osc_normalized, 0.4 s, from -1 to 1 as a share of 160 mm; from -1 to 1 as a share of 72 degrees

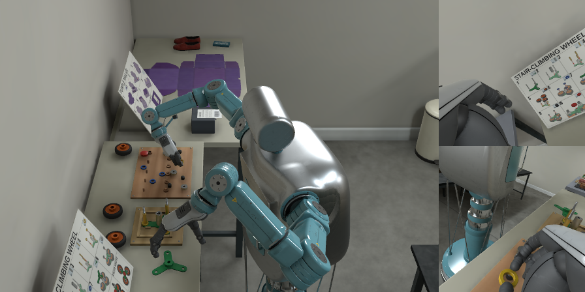R 274 -485 52, -43 2 -90, 6 100 -1, 10, tips 18 28 106, 18 63 108, 6 44 68. L 464 327 423, 0 0 -100, -100 0 0, 96, tips 15 12 123, 21 -106 124, 4 -106 125. Base. Camera 668 1327 1437, -24 -78 -58, -96 29 0

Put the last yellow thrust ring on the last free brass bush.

[0.218, 0.491, 0.156, -0.001, -0.004, 0.164, 0.85, 0.000, 0.000, 0.000, 0.000, 0.000, 0.000, 0.000, 0.000, 0.000, 0.000, 0.000, 0.000, 0.000, 0.000, 0.000, -1.00, 0.000, 0.000, 0.000, 0.000, 0.000, 0.000, 0.000, 0.000, 0.000, 0.000, 0.000, 0.000]
